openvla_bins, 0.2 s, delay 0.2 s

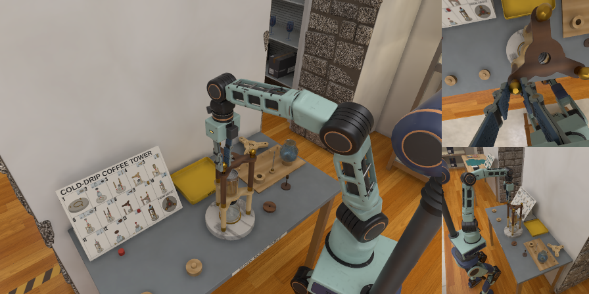R 8 53 1055, 1 78 62, 72 -44 54, 24. Base. Camera 1846, -1 -78 -62

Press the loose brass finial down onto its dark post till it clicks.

128 131 130 128 128 128 25 128 128 128
